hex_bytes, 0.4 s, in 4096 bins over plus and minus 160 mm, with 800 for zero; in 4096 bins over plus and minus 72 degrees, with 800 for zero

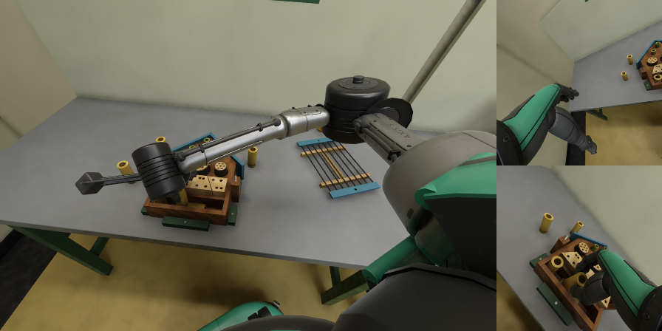R -153 403 276, -1 100 1, -23 -2 97, 23, tips 15 28 124, 23 65 125, 6 67 125, -10 43 56, -22 42 51. L -465 109 90, 0 100 0, 32 0 -95, 96, tips 15 12 123, 21 -106 124, 4 -106 125, -13 -107 122, -28 -104 102. Base. Head -28 43. Camera 505, 3 74 67, 100 -4 0

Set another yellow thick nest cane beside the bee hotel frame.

804806689800800800EAC800800800800800800800800800800800800800800800800800800800800800000800800800800800800800800800800800800800800800800800800800800
